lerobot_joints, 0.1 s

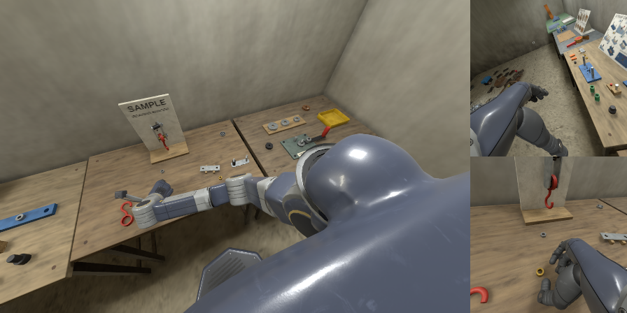R joints -10 39 -66 64 -12 -81 134, 537 68 846, 39 31 -86, 62 -78 0, 17, tips 17 24 107, 17 69 108, 7 43 74, -10 40 66, -21 39 60. L joints 99 103 -65 120 69 -107 107, 341 479 1214, 25 8 -97, -3 -100 -9, 96, tips 15 12 123, 21 -106 124, 4 -106 125, -13 -107 122, -28 -104 102. Torso joints 654. Base. Head -36 53. Camera 93 -42 1508, 49 -36 -80, -59 -81 0
{"right_j1.pos": -10.5, "right_j2.pos": 38.6, "right_j3.pos": -65.5, "right_j4.pos": 63.9, "right_j5.pos": -11.9, "right_j6.pos": -81.0, "right_j7.pos": 134.4, "right_grip.pos": 18, "right_thumb_x.pos": 16.8, "right_thumb_y.pos": 24.3, "right_thumb_z.pos": 106.8, "right_index_x.pos": 17.1, "right_index_y.pos": 69.1, "right_index_z.pos": 107.9, "right_middle_x.pos": 6.7, "right_middle_y.pos": 43.2, "right_middle_z.pos": 73.6, "right_ring_x.pos": -9.8, "right_ring_y.pos": 40.4, "right_ring_z.pos": 65.8, "right_little_x.pos": -21.5, "right_little_y.pos": 39.4, "right_little_z.pos": 59.5, "left_j1.pos": 98.7, "left_j2.pos": 103.0, "left_j3.pos": -64.5, "left_j4.pos": 119.6, "left_j5.pos": 68.5, "left_j6.pos": -106.7, "left_j7.pos": 106.7, "left_grip.pos": 100, "left_thumb_x.pos": 15.0, "left_thumb_y.pos": 12.0, "left_thumb_z.pos": 123.1, "left_index_x.pos": 21.1, "left_index_y.pos": -105.7, "left_index_z.pos": 124.2, "left_middle_x.pos": 4.0, "left_middle_y.pos": -106.2, "left_middle_z.pos": 125.3, "left_ring_x.pos": -12.5, "left_ring_y.pos": -106.9, "left_ring_z.pos": 121.5, "left_little_x.pos": -28.1, "left_little_y.pos": -104.4, "left_little_z.pos": 102.2, "t1.pos": 654.3, "forward.pos": 0.0, "left.pos": 0.0, "turn_left.pos": 0.0, "pan.pos": -36.4, "tilt.pos": 52.7}

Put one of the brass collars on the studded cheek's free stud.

{"right_j1.pos": -11.0, "right_j2.pos": 38.9, "right_j3.pos": -65.3, "right_j4.pos": 62.8, "right_j5.pos": -11.8, "right_j6.pos": -80.3, "right_j7.pos": 134.6, "right_grip.pos": 18, "right_thumb_x.pos": 16.7, "right_thumb_y.pos": 24.4, "right_thumb_z.pos": 106.8, "right_index_x.pos": 17.1, "right_index_y.pos": 69.2, "right_index_z.pos": 107.9, "right_middle_x.pos": 6.7, "right_middle_y.pos": 43.6, "right_middle_z.pos": 73.4, "right_ring_x.pos": -9.9, "right_ring_y.pos": 40.3, "right_ring_z.pos": 65.3, "right_little_x.pos": -20.9, "right_little_y.pos": 39.5, "right_little_z.pos": 59.0, "left_j1.pos": 98.7, "left_j2.pos": 102.9, "left_j3.pos": -64.6, "left_j4.pos": 119.6, "left_j5.pos": 68.5, "left_j6.pos": -106.7, "left_j7.pos": 106.7, "left_grip.pos": 100, "left_thumb_x.pos": 15.0, "left_thumb_y.pos": 11.9, "left_thumb_z.pos": 123.1, "left_index_x.pos": 21.1, "left_index_y.pos": -105.6, "left_index_z.pos": 124.2, "left_middle_x.pos": 4.0, "left_middle_y.pos": -106.2, "left_middle_z.pos": 125.3, "left_ring_x.pos": -12.6, "left_ring_y.pos": -106.9, "left_ring_z.pos": 121.5, "left_little_x.pos": -28.2, "left_little_y.pos": -104.4, "left_little_z.pos": 102.2, "t1.pos": 654.2, "forward.pos": 0.2, "left.pos": 0.0, "turn_left.pos": 0.0, "pan.pos": -36.3, "tilt.pos": 52.7}
